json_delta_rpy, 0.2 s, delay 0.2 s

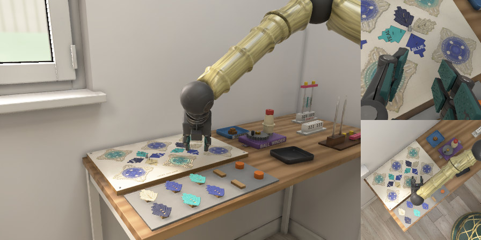R 780 -167 84, 30 -58 -76, -89 -45 0, 47. Base. Camera 388 571 390, 51 -82 -27, -85 -53 0

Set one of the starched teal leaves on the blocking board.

{"arm": {"position": {"x": -9.0, "y": 19.9, "z": -1.5}, "rotation": {"roll": -0.2, "pitch": -0.1, "yaw": 7.9}}}
